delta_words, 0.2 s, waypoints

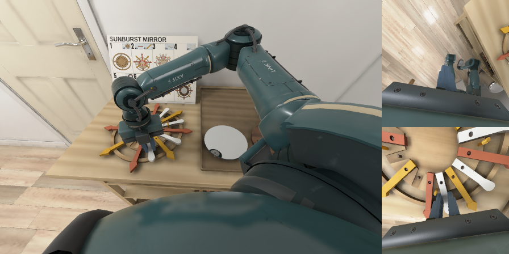R -140 361 253, 0 100 0, 94 0 33, 13. L -377 214 8, 2 100 0, 81 -1 59, 0. Base. Head -37 46. Camera 1189, 0 72 70, 100 0 0

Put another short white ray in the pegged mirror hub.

R down 5 close 13 L right 0 open 1 B500500500
